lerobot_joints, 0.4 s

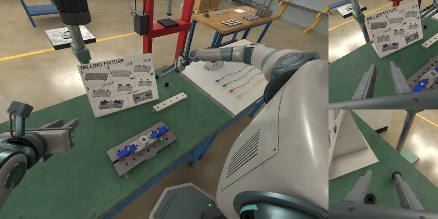R joints 35 69 -56 76 -65 28 -50, 671 -556 947, 66 33 -67, 45 -90 0, 58. L joints 58 60 -57 128 -112 52 15, 594 160 1187, 50 -61 -62, -77 -64 0, 35. Torso joints 875. Camera 220 255 1603, 29 -60 -75, -84 -54 10
{"right_j1.pos": 35.0, "right_j2.pos": 69.3, "right_j3.pos": -56.0, "right_j4.pos": 76.4, "right_j5.pos": -65.2, "right_j6.pos": 27.6, "right_j7.pos": -49.8, "right_grip.pos": 45, "left_j1.pos": 57.9, "left_j2.pos": 60.1, "left_j3.pos": -57.4, "left_j4.pos": 128.4, "left_j5.pos": -112.2, "left_j6.pos": 51.8, "left_j7.pos": 15.4, "left_grip.pos": 27, "t1.pos": 875.4}

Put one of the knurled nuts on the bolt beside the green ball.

{"right_j1.pos": 36.8, "right_j2.pos": 62.8, "right_j3.pos": -52.6, "right_j4.pos": 64.2, "right_j5.pos": -62.8, "right_j6.pos": 29.4, "right_j7.pos": -55.2, "right_grip.pos": 45, "left_j1.pos": 57.9, "left_j2.pos": 60.1, "left_j3.pos": -57.4, "left_j4.pos": 128.5, "left_j5.pos": -112.2, "left_j6.pos": 51.8, "left_j7.pos": 15.4, "left_grip.pos": 27, "t1.pos": 875.4}
